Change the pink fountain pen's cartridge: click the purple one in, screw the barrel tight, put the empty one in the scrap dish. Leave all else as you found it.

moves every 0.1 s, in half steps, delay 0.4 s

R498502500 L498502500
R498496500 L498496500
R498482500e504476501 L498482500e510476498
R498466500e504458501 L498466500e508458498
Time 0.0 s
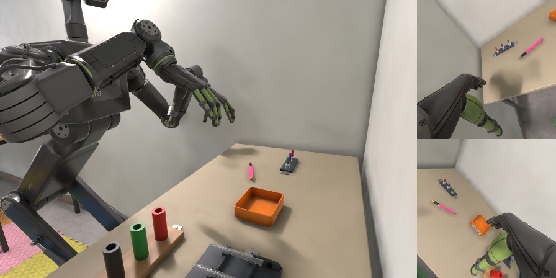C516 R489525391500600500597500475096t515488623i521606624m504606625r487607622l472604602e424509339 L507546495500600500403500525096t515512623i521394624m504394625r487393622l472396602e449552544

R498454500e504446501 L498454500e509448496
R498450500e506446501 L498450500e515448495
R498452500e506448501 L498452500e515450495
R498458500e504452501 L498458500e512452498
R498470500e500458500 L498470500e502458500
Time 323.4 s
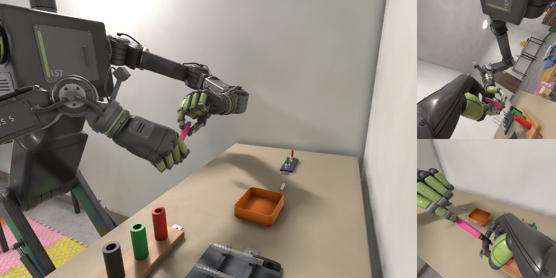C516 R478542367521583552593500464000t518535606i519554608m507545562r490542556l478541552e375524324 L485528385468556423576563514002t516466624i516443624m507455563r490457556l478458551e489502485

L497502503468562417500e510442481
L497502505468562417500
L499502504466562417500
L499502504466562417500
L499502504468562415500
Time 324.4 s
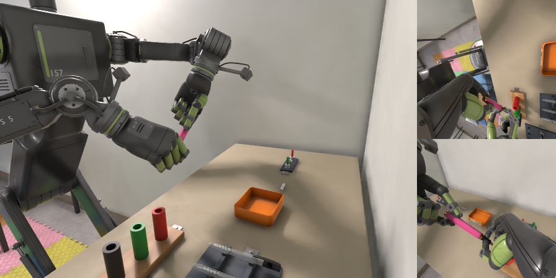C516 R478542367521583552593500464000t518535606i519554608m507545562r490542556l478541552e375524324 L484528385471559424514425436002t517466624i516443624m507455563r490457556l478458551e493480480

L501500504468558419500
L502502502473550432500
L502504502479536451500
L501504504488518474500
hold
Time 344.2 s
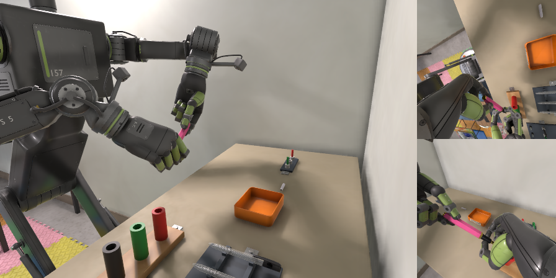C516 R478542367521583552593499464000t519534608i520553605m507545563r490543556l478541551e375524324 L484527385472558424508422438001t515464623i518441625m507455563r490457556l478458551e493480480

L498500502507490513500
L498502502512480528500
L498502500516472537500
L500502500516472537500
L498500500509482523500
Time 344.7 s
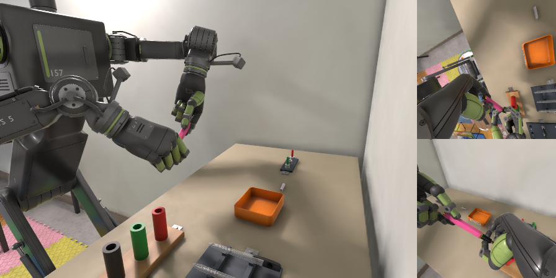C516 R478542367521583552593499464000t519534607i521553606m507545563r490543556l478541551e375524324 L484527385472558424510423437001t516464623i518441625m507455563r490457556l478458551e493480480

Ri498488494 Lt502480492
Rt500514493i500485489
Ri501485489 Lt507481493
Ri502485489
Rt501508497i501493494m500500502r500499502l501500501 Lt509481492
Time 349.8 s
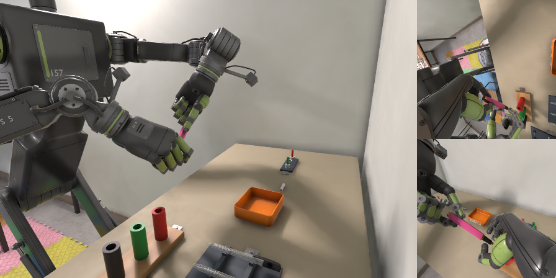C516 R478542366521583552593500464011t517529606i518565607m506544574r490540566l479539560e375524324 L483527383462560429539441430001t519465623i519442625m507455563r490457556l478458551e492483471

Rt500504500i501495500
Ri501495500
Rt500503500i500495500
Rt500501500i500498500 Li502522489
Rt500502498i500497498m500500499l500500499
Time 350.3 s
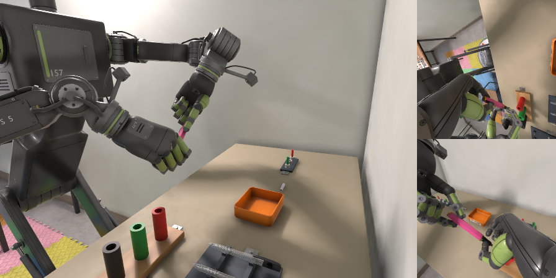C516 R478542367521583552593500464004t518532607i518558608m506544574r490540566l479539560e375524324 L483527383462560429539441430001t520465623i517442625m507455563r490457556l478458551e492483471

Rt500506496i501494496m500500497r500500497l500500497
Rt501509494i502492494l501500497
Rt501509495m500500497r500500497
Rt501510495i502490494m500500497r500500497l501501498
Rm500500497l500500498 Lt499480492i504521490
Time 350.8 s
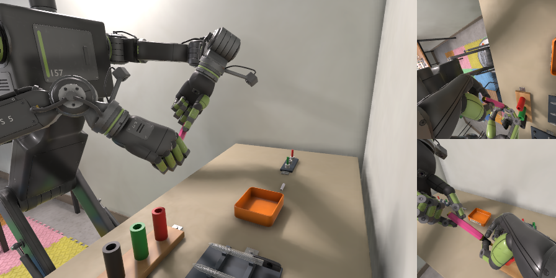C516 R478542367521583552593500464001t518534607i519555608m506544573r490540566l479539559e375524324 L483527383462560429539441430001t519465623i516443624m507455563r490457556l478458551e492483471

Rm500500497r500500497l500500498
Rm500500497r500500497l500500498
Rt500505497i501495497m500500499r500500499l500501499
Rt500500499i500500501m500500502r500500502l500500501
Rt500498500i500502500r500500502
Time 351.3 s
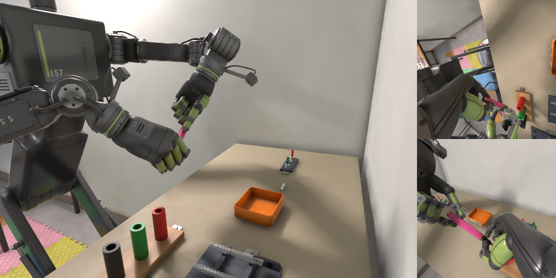C516 R478542367521583552593500464001t518534607i519555608m506544569r490540561l479540555e375524324 L483527383463560429539441430001t518465623i516442624m507455563r490457556l478458551e492483471

Rt500495501i499505500
Rt500493501i499509499m500500502r500500502l500500502
Rm500500503
Rt499498499m500500504r500500502l501499502
Rt499502499i499501500r500500502l500500502
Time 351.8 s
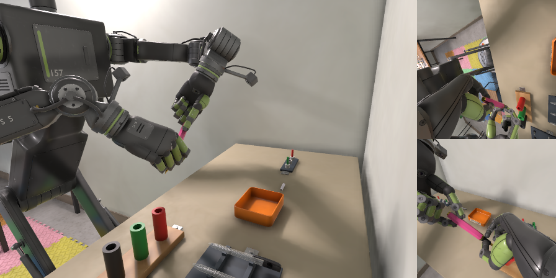C516 R478542366521583552593500464001t518533606i519556609m506544569r491540561l479540555e375524324 L483527383463560429540441430001t518465623i517442624m507455563r490457556l478458551e492483471

Rm500500502l500500502
Rt500502500r499500502l500500502
Rm500500501
hold
Rr500500501 L498500500
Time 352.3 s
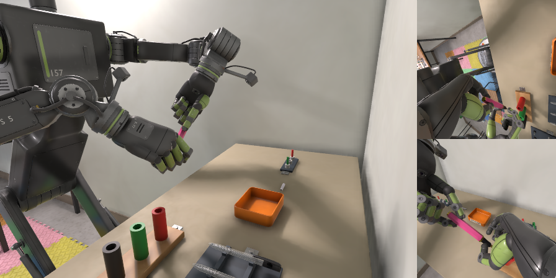C516 R478542367521583552593500464011t517528607i518564608m506544573r491540564l479539558e375524324 L483527383462560429539441430001t517465623i517442624m507455563r490457556l478458551e492483471

L498498500
L498494500
L498494500
hold
L498500502
L498500502
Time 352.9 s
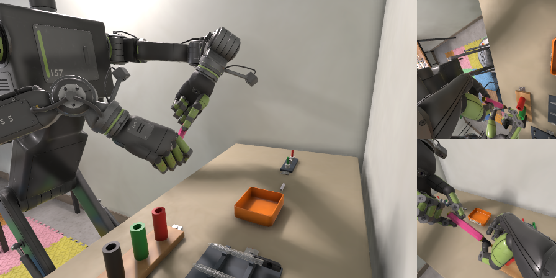C516 R478542367521583552593500464010t517529607i518564608m506544574r490540566l479539559e375524324 L483527383462560429540441430001t517465623i517442624m507455563r490457556l478458551e492483471

hold
hold
L502502502
L506502501
hold
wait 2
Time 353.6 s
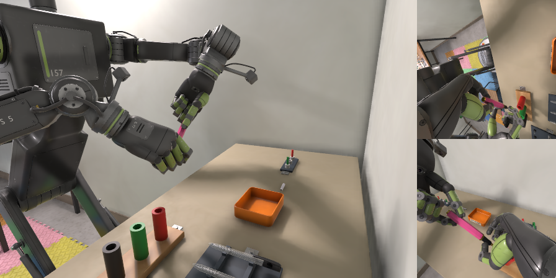C516 R478542367521583552593500464010t517529607i518564608m506544574r490540566l479539559e375524324 L483526383462560429539441430001t517465623i517442624m507455563r490457556l478458551e492482471

Rt500505500i500495500
hold
Ri500495500
Ri500495500
Ri500495500
Rt500498500i501495500
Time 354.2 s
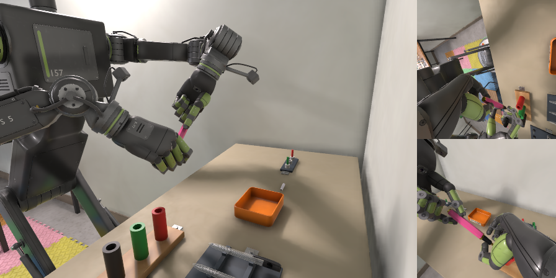C516 R478542367521583552593500464007t517531607i518562608m506544574r490540566l479539559e375524324 L484526383462560429539441430001t517465623i517442624m507455563r490457556l478458551e492482471

Rt500500498i500498498
Rt501504497i501497497m500500498r500501498l500500498
Rt501508496i501495496m500500497r500500497l501500497 L498500500
Rm500500497
Rt501507497i501493497m500500497r500500497l501501497
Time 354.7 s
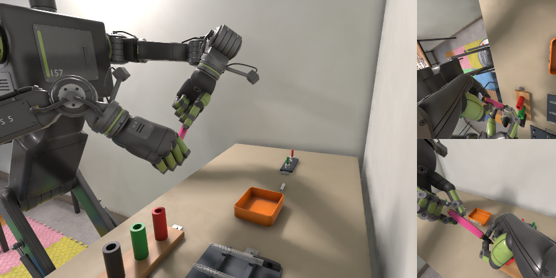C516 R478542367521583552593500464003t517532607i519556609m506544574r490540566l479539559e375524324 L484526383463560429540441430001t517465623i517442624m507455563r490457556l478458551e492482471

Rm500500497r500500497
Rt500507497m500500497l500500498
Rm500500497r500500497l500500498
hold
Rt501507497m500500497r500501497l500501498 L498502502t500490497i501512496
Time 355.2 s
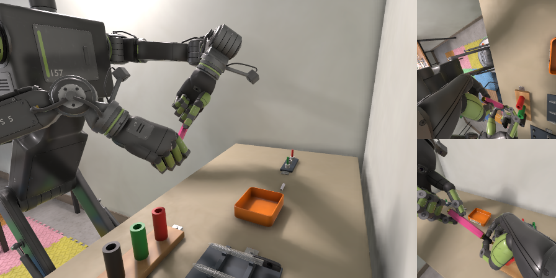C516 R478542366521583552593500464000t518535606i519556607m506544569r490540561l479540555e375524324 L484526383463560429540441430001t517465623i517442624m507455563r490457556l478458551e492482471

L501502504t500501500i500501500
Rm500500497r500501498l500501498 Lt500502500i500498500
L501502504t500504500i500496500
L501502504t500510500i500489500m500500502r500501502l500501501
Rm500501499r499501499l500501499 Lt499516500i499482500m500503504r500500504l501503503
L502496508t499513501i499486501m500500506r500501504l501502505
L506490517m500500506
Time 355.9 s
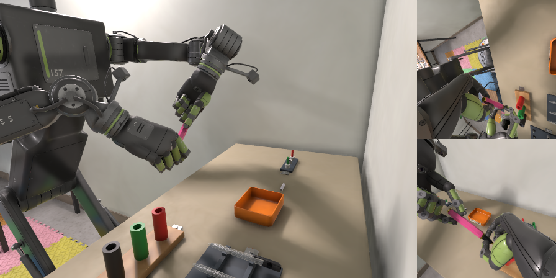C516 R478542367521583553593500464000t518535606i519556607m507544564r490541557l478541552e375524324 L484526383462560429539441430005t516468623i516440625m507455563r490457556l478458551e492482471

L512480528m500500506r500503504
L519470541m500500505r500502504l500500502
L520464557r500501504
L515466572r500500502l500500502
L511470581r500500502e500472567
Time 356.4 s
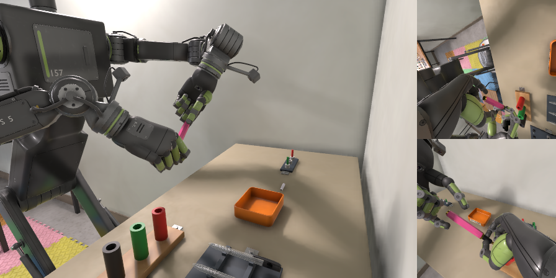C516 R478542366521583552593500464001t518535606i519556607m507545563r490542556l478542551e375524324 L486525385462560429539441430029t515484624i515423626m507456570r490458561l478461556e493481474

L509470588l501500502e494476577
R501500506498500500500 L506472595m500500501e490480580
R507500513496496499500 L504472595
R518504527489492498500 L505474593502500500500
R534506546483486497500 L505474591
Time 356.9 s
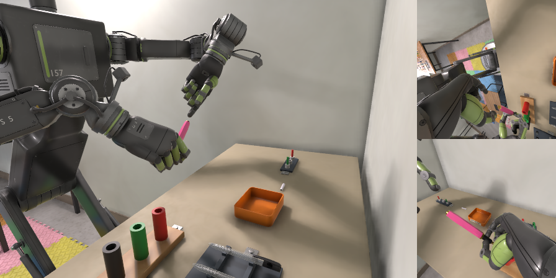C516 R478542367521583552593500464001t518535606i519556607m507545563r490542556l478542551e375524324 L490516400463559429540441430029t515484625i515423626m507456574r490460565l478461558e493477487

R545510560477480497500 L504478577
R549516569473478498500 L501486555
R548520570473478498500 L500494529
R547526568475478499500 L498498511
R546530564477478499500
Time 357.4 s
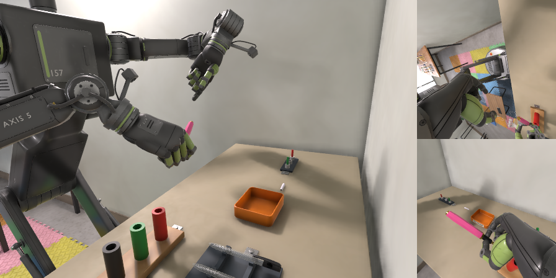C516 R483543374518587546596496472001t518535606i519556607m507545563r490542556l478542551e386525328 L492508428463560429540441430029t515484625i515423626m507456574r490460566l479461559e487474512

R546534562478478501500
R544538562478478501500
R542542561478478501500e564478550
R541546559480478502500
R543548556482480504500
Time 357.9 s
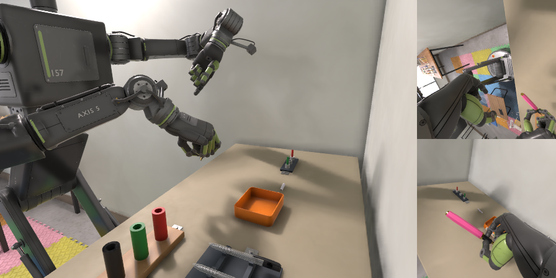C516 R496550392510596527599491494001t518535606i519556607m507545563r490542556l478542551e405524341 L492506433463560429540441430029t515484625i515423626m507456574r490460566l479461559e486474515

R539552557482480504500e557474566
R536552554482480504500e558460561
R532544542486484503500e550456553
R523532530490490502500e537462541
R512518516494494501500e522474526
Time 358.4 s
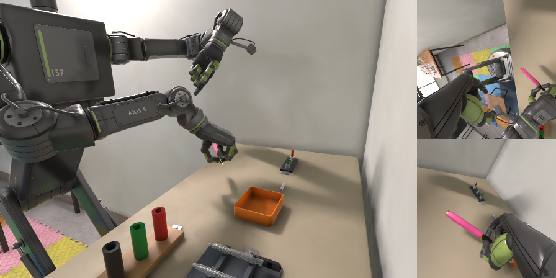C516 R508562408503599510599496516001t518535606i519556607m507545563r490542556l478542551e421519357 L492506433463560429540441429029t515484625i515423626m507456574r490460566l479461559e486474515

Re510486510
hold
hold
hold
R498502500
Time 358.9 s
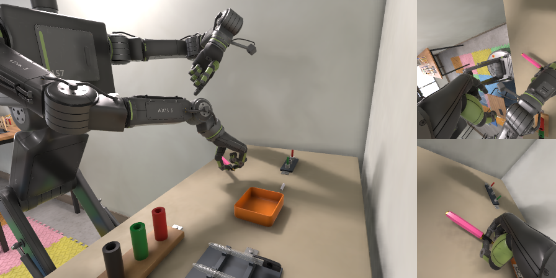C516 R515571416499600499596501527001t518535606i519556607m507545563r490542556l478542551e429512367 L492506434463560429540441429029t515484625i515423626m507456574r490460566l479461559e486474514

hold
R498506500
R498514500500500498500
R498524498498500498500
R498530498496500499500
R498528500
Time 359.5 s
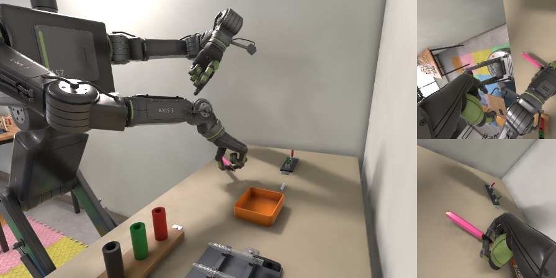C516 R515571416500600499596500527001t518535606i519556607m507545563r490542556l478542551e429512367 L492506433463560429540441429029t515484625i515423626m507456574r490460566l479461559e486474515

R498524500498500498500
R498518498
R498514498
R498508500
R496508501
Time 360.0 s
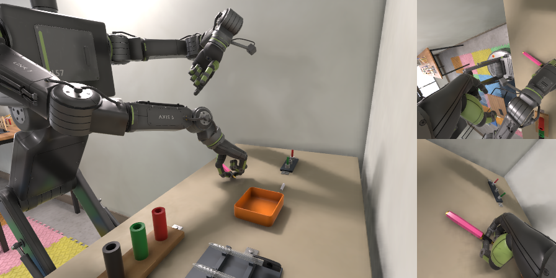C516 R515578416501600497596500527001t518535606i519556607m507545563r490542556l478542551e428515370 L492506433463560429540441429029t515484625i515423626m507456574r490460566l479461559e486474515

hold
hold
Rt501503499i501496499r500501500
Rt500501500i500499500r500500499
Rt500498500i500502500r500499500
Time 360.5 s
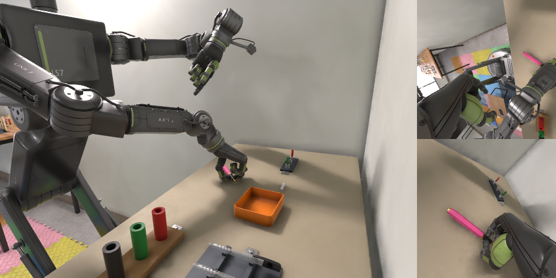C516 R515579416501600497596500527000t518535606i519555607m507545563r490542556l478542551e428515371 L492506433463560429540441429029t515484625i515423626m507456574r490460566l479461559e486474514

Rt500495501i499504500r500499500
Rt499489499i498513500m500499503r500499502l500499501
Rt498484501i497521501m500499506r500499504l500499503
Rt497483500i497522500r500499507l501498506
Rt498487499i498517500m500500506l501499504
Rt500492498i499511500m500500506
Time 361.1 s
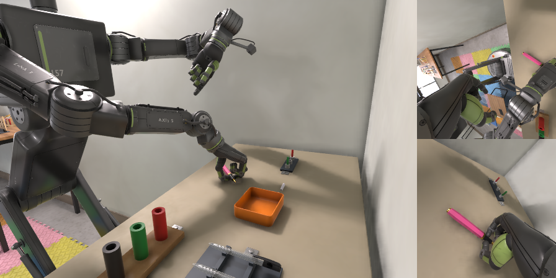C516 R515579416501600497596500527005t517532606i519558606m507545563r490541556l478542550e428515371 L492506433463560429540441429029t515484625i515423626m507456574r490460566l479461559e486474514

Rt501500499i500500501r500500504l501499504
Rt502505499i501492501m500500501r500500501l501499502
Rt502509498i501488499m500500497r500501498l500500499
Rt501509498i501489499r500500497l501500497
Rt501506499m500500497r500500497l501501497 L498500500
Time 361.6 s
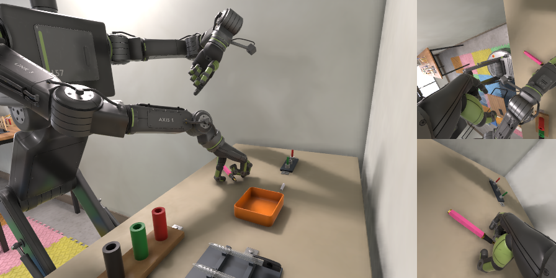C516 R515579417501600497596500527033t514516607i516584606m507543572r490540563l478540556e428515371 L492506434463560429540441429029t515484625i515423626m507456574r490460566l479461559e486474514

Rt501504500i501496500m500500497r500500497l501501498
Rt500501501i500498501m500500497l500500498
Rt500498501i500500501m500500497r500501497l500500498
Rt500496501i500502501m500500497
R497498497m500501498l500501499
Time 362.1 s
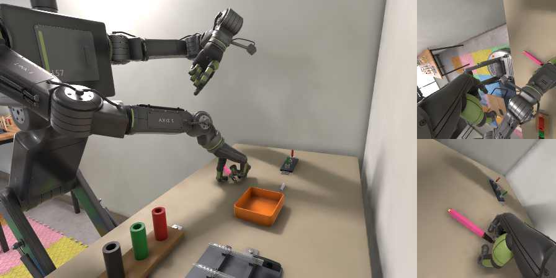C516 R515580416501600497596500527016t517526605i517570605m507544570r490540562l479540555e428515371 L492506433463560429540441429029t515484625i515423626m507456574r490460566l479461559e486474515

R497490497t500496501i499503502m500501500r500501500l500501501
R497474497i499503501m500500502r500500502l500500502
R495458495t500496500i499503501m500500506r500499505l500499504
R486450481t500497500m500500506r500499504e502472453
R469446460m500500506e494466426
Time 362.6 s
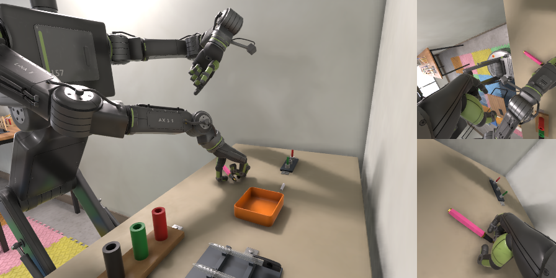C516 R515579416501600497596500527019t517523606i517571606m507544565r490541558l479540553e428515370 L492506434463560429540441429029t515484625i515423626m507456574r490460566l479461559e486474515

R455448440i500501500r500500502l500500502e481470410
R446450430r500500502e468476407
R443454424r500500502e460476408
R442454420r500500502l501500501
R443454422500500502500l501500501
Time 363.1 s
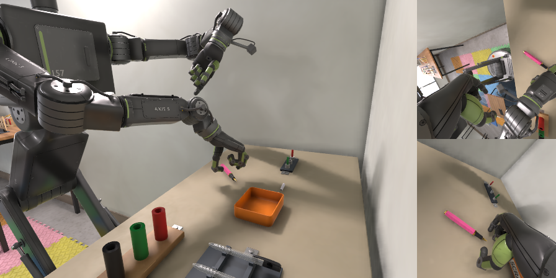C516 R511567410501600496596500527025t517519606i516574608m507544573r490540563l478539557e426510355 L492506434463560429540441430029t515484625i515423626m507456574r490460566l479461559e486474515

R443456424
R452462437l500500501
R466476456
R480486474
hold
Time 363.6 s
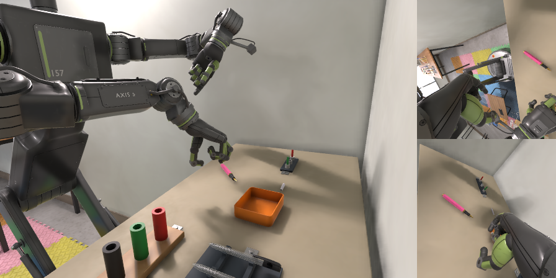C516 R497555392502600497596499527025t517519606i516575607m507544574r490540566l479539559e415506336 L492506433463560429540441429029t515484625i515423626m507456574r490460566l479461559e486474515

hold
hold
hold
hold
hold
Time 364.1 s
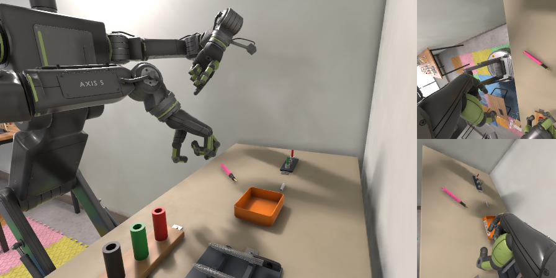C516 R490549381501600497596500527025t517519606i516575607m507544574r490540566l479539560e407503326 L492506434463560429540441429029t515484625i515423626m507456574r490460566l479461559e486474515

R497502497
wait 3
Lt500501500i500498500
Lt500507501i500491501
Lt500517501i500481500
Lt500524499i500477498
Lt500521497i500481497
hold
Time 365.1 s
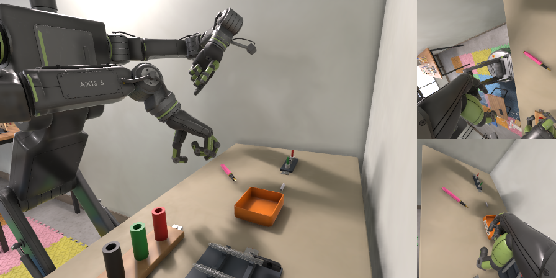C516 R490549381501600497596500527025t517519606i516575607m507544574r490540566l479539560e407503326 L492506434463560429540441429030t515484625i515422626m507456574r490460566l479461559e486474515

hold
Lt500502500
hold
hold
hold
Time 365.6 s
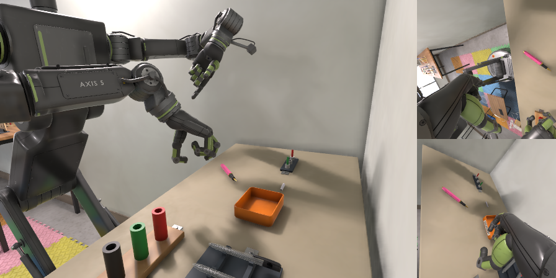C516 R490549381501600497596500527025t517519606i516575607m507544574r490540566l479539560e407503326 L492506434463560429540441429071t515511623i515394624m507456574r490460566l479461559e486474515

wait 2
R493492487 L500502490495494505500t500485502i500516502
R486482474 L504504479488486513500t500484501i500517500
R476468454e473468467 L507506464478474523500t500486499i500515497
R469458439e461462459 L512504452472464533500t500492493i500512485
R465452432e454460459 L517502445471458539500t500490487i501511484
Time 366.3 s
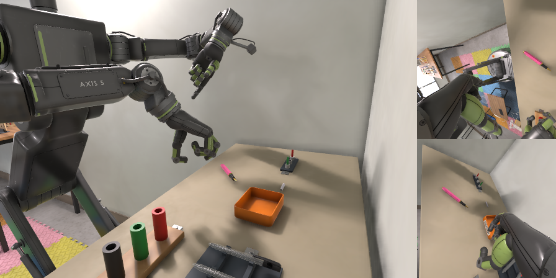C516 R490549381501600497596500527025t517519606i516575607m507544574r490540566l479539560e407502326 L492506433463559429540441430071t515512623i515395624m507456574r490460566l479461559e486474515

R465452434 L523500444472454543500t500490484i501510487
R473466449500500502500 L527500445473454545500t501489488i501510495
R483478467 L532500448475452546500t501488494i501510499
R491490486 L537502453479452547500t501490498i500505500
L540502457483452546500t501491499i500505500
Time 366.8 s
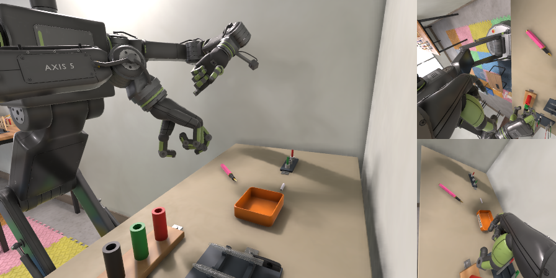C516 R483538366501600496596500527025t517519606i516575607m507544574r490540566l479539560e395495316 L497506421474533409573445459035t515489615i516422610m507456574r490460566l479461559e485481515

R498502500 L541506461486454548500t500501499i500502499m500500499r500500499
L542508465488454548500t500503500i500503500m499500500r500499500
L544510468490454547500t501500500i500501500e496520499
L549514471490454549500t501497500e497518497
L550520475492456551500t500496500
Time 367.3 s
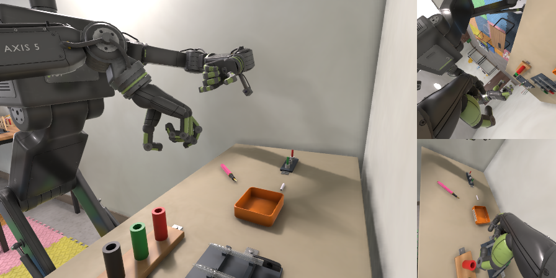C516 R480534360501600497596500527025t517519606i516575607m507544574r490540566l479539560e392493314 L509505408509510401598479506014t517474606i517433608m507456574r490460566l479461559e484490515

L550526477495456552500t500496499i501505499m500500499r500500499
L553528479497454552500t500498500i500501500m501500500r500501500
L551532481497456552500t500497499i500504499m500500499r500500499l500500499
L550538485497456554500t500500501i499498501m500500501r500501500l500500501
L548542488499456553500
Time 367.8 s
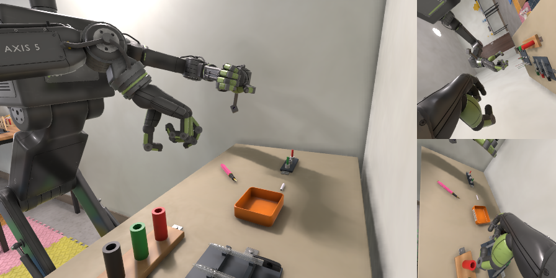C516 R480534360501600497596500527025t517519606i516575607m507544574r490540566l479539560e392493314 L524509401543514411585526546013t517473606i517434608m506456574r490459566l479461559e482497514

L547546492501456555500l500500501
L543550493503458554500t500501500i500499500
L540556496504458556500r500499500
L538560496504458556500
L533564499506458556500
